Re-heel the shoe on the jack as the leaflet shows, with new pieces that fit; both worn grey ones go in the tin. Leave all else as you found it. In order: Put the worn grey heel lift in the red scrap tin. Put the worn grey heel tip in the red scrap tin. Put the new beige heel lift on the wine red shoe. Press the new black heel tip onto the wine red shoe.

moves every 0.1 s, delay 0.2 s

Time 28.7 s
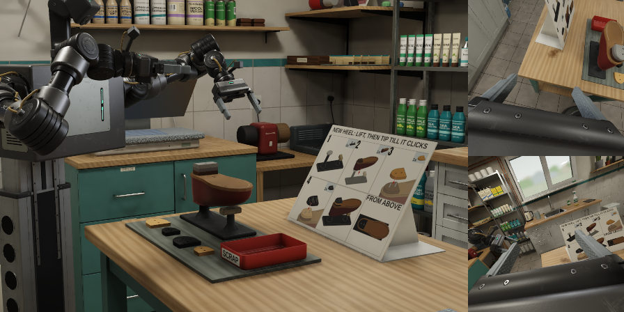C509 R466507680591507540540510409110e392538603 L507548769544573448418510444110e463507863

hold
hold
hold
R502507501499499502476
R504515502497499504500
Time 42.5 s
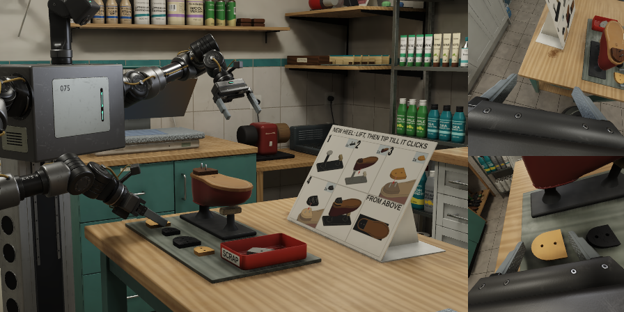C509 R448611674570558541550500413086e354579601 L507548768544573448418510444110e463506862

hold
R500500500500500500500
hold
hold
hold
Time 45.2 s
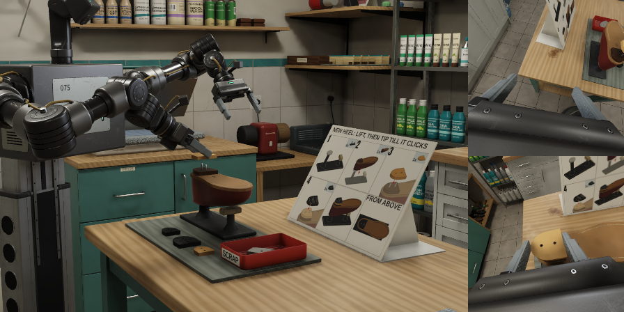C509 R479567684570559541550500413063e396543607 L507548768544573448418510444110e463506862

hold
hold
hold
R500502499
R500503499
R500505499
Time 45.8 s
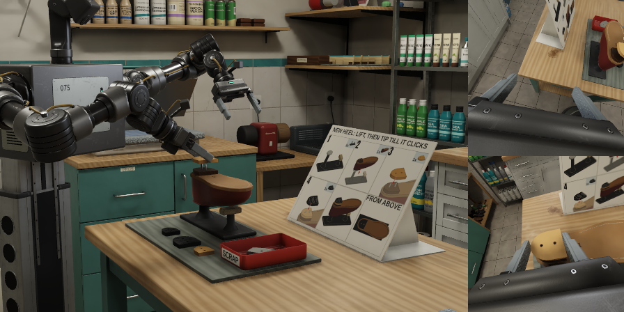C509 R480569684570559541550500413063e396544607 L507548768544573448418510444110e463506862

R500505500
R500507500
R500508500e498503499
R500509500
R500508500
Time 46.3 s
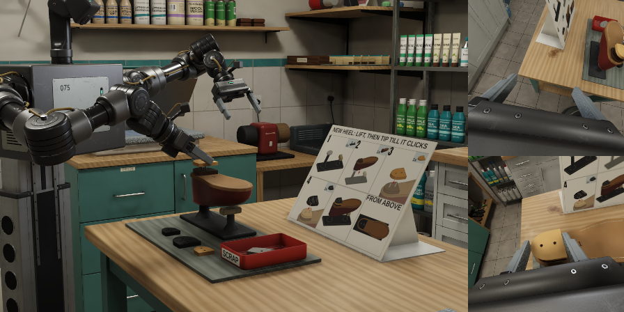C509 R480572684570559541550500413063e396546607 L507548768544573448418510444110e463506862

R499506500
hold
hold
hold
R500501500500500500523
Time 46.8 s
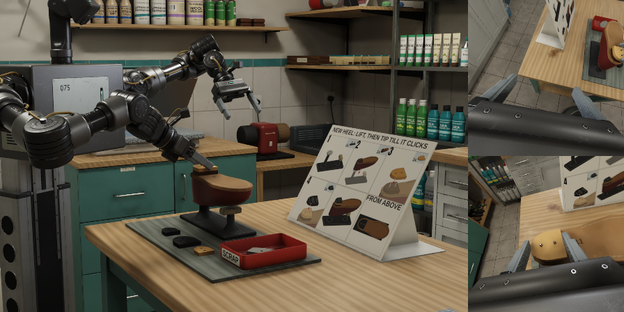C509 R480574684570559541550500413063e395547607 L507548768544573448418510444110e463506862

hold
hold
hold
R500499500
hold
R497497498
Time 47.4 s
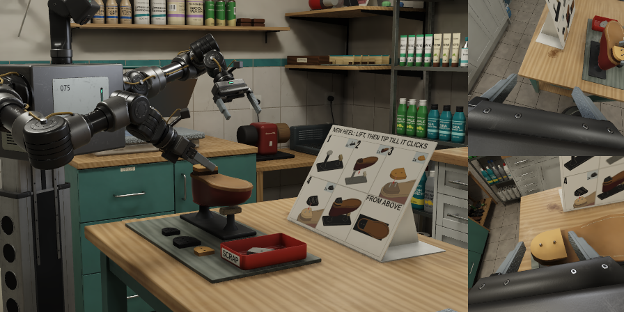C509 R480575684570559541550500413086e395548607 L507548768544573448418510444110e463506862

R493493496
R486488490
R479484483
R473485474
R470490464
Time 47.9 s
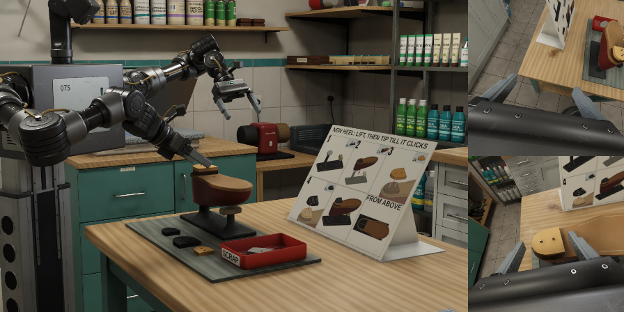C509 R475571681570559541550500413086e391544604 L507548768544573448418510444110e463506862

R470499457
R474506453501500499500
R481514452
R489521452
R498527455500500499500
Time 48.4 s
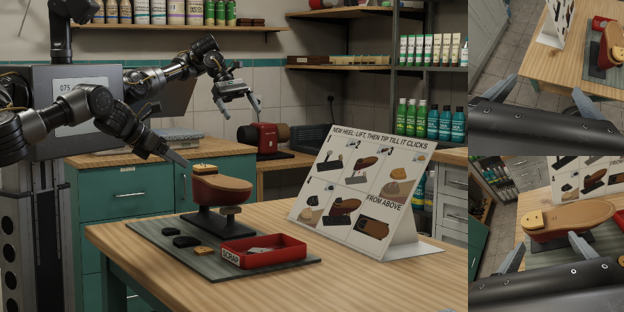C509 R462571660571558541550500413086e368546592 L507548768544573448418510444110e463506862

R506533457
R512537461501500499500
R516540464
R517539468
R516535473
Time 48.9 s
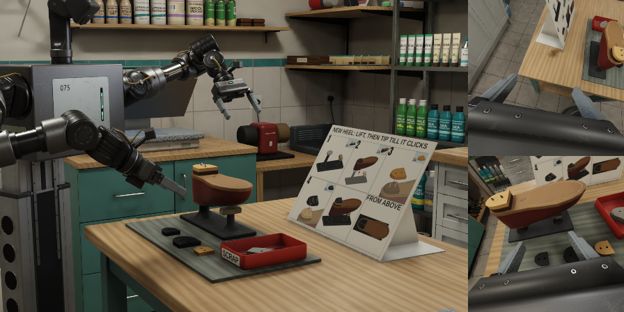C509 R465587639571557542550501413086e357555591 L507548768544573448418510444110e463506862

R513528478500501499500
R509520484
R505511490
R502505495
hold
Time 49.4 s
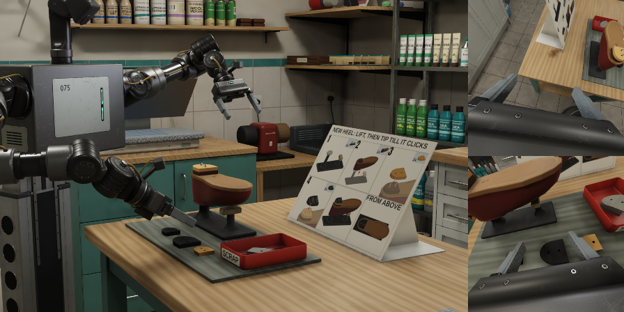C509 R470599629572556541550500413086e358560593 L507548768544573448418510444110e463506862

hold
hold
R500500500
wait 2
R500506500
R500512500
R500519500
R500520500
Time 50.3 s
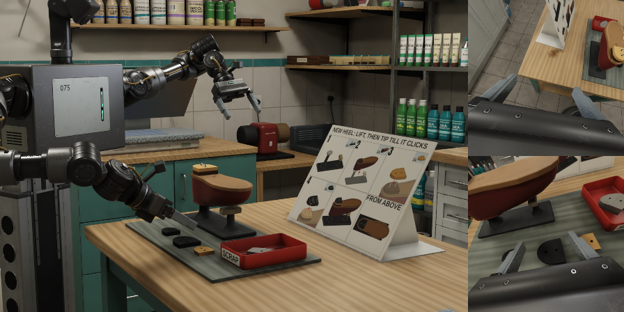C509 R470601629572556541549500413086e359561593 L507548768544573448418510444110e463506862

R500520500
R500516500
R500509500
R499504500
hold
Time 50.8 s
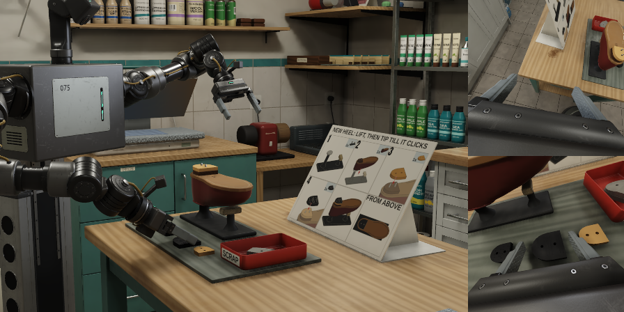C509 R471610629572556541550500413086e359565595 L507548768544573448418510444110e463506862

R500500500500500500466
hold
hold
hold
hold
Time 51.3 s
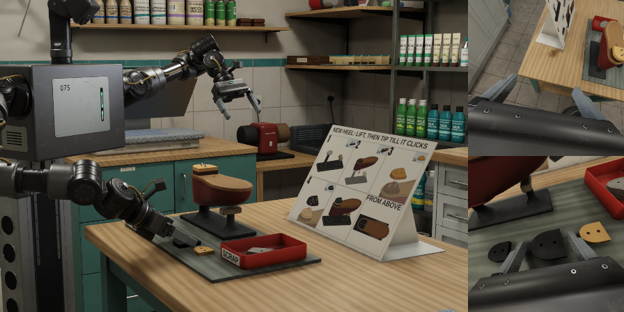C509 R471611629572556541549500413069e359565595 L507548768544573448418510444110e463506862

hold
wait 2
R499492501
R498483502
R496470506
R493462513
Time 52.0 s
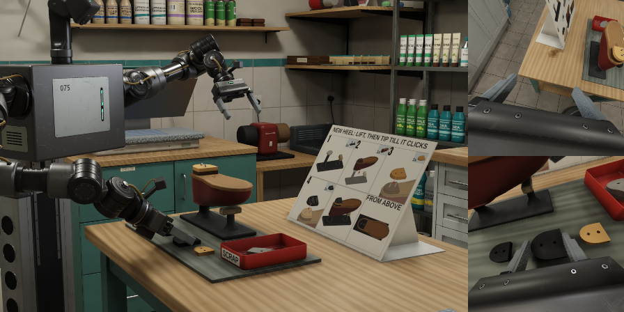C509 R470608629572556541549500413063e358564595 L507548768544573448418510444110e463506862

R489455520
R485453525
R484450528500499500500e499475491
R486451530
R491454534
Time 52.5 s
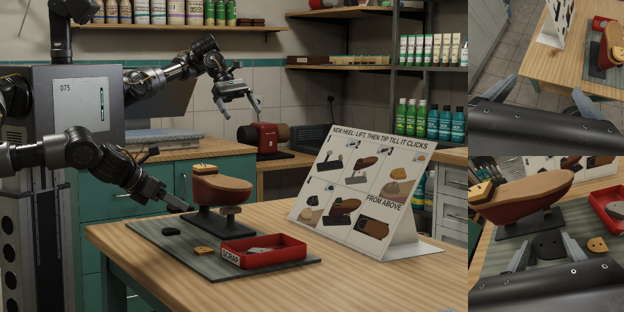C509 R465586639572556541549500413063e356555591 L507548768544573448418510444110e463506862

R496457539
R505465545
R512472549
R520483552
R526490550
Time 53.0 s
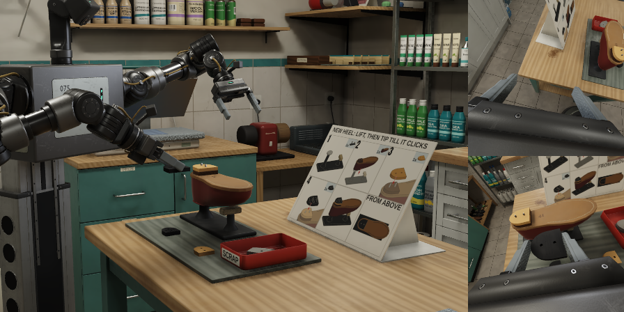C509 R464567659572556541550500413063e369545592 L507548768544573448418510444110e463506862

R528497547
R526500541
R520503532
R514504523
R508508513
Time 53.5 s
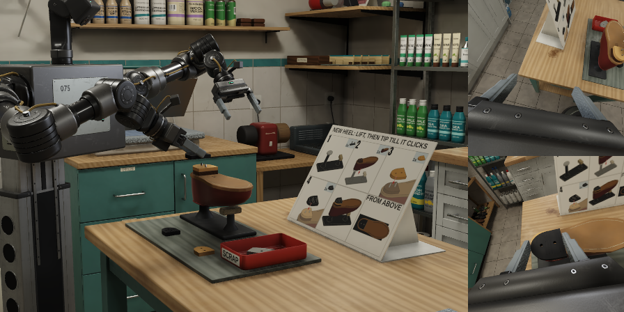C509 R477565681572556542550500413063e392543604 L507548768544573448418510444110e463506862

R504511506
R501509501
hold
hold
hold
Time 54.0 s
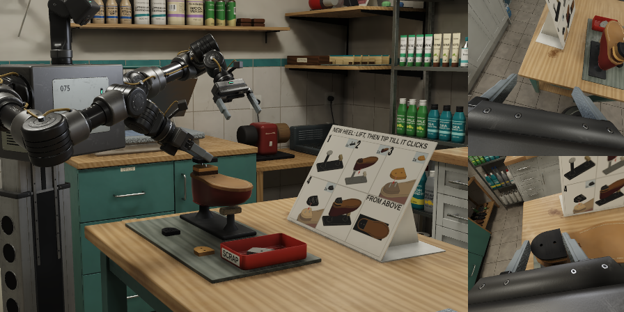C509 R479569684572556541550500413063e395546607 L507548768544573448418510444110e463506862

hold
R500502500
R501504499
R501505499
R500505500
R500507500500500499500
R500510500
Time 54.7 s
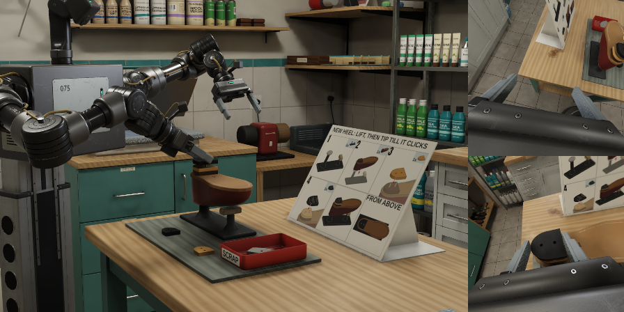C509 R479570684572556542550500413063e394547607 L507548768544573448418510444110e463506862

R500512500
R500515500
R500514500
hold
hold
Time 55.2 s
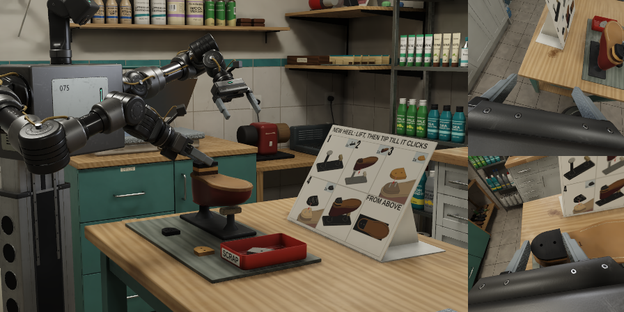C509 R479572684573554542550500413063e393551606 L507548768544573448418510444110e463506862

R500508500
R500505500
R500502500
R500500500499500502500
R500499500
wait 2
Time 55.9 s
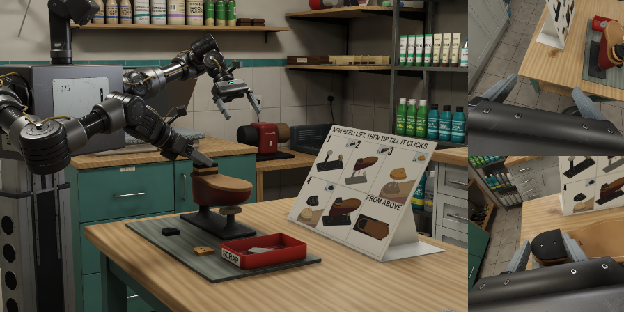C509 R479572684573555541550500413063e394550607 L507548768544573448418510444110e463506862

hold
R500499500500500500524
hold
hold
hold
R499499500
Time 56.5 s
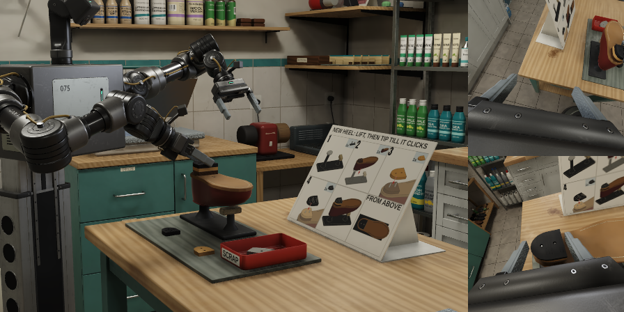C509 R480572684573555541550500413086e394549607 L507548768544573448418510444110e463506862

R496495498
R492489496
R486481492
R480475488
R472471483e480471481
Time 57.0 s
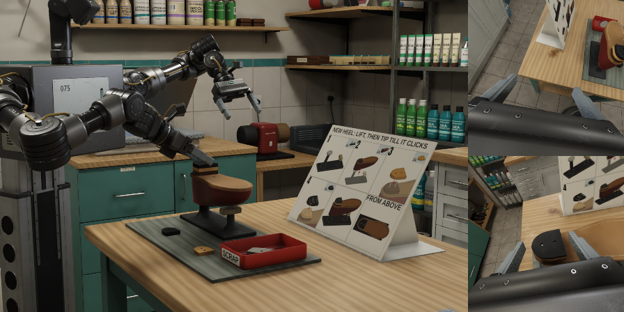C509 R478569683573555541550500413086e392546605 L507548768544573448418510444110e463506862

R467472481
R466474481
R469479483
R477484487
R485489491
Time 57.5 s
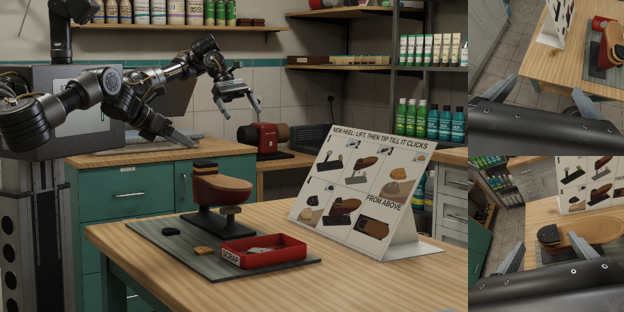C509 R463556675573555541549500413086e381534595 L507548768544573448418510444110e463506862

R492494496
hold
hold
R500500500
hold
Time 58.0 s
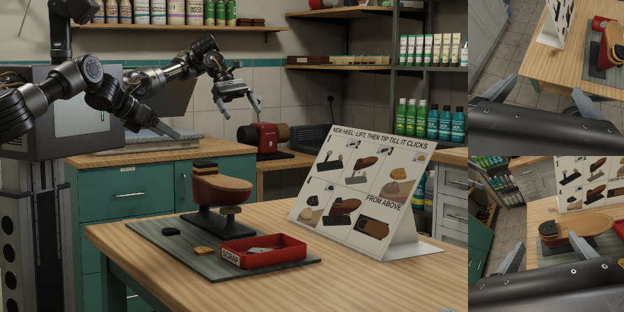C509 R458552672573555541550500413086e377531593 L507548768544573448418510444110e463506862

hold
hold
hold
hold
hold
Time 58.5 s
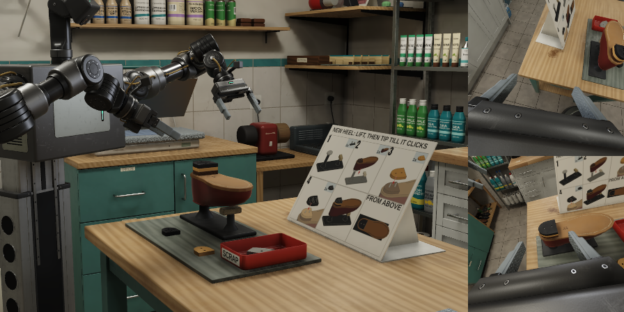C509 R458552672572555541550500413086e377531593 L507548768544573448418510444110e463506862

hold
hold
hold
hold
hold
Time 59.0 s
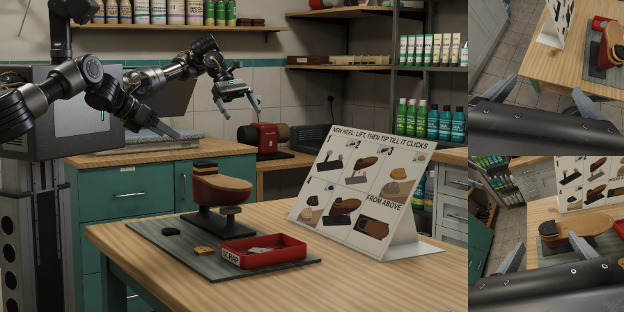C509 R458552672572555541550500413086e377531593 L507548768544573448418510444110e463506862

done
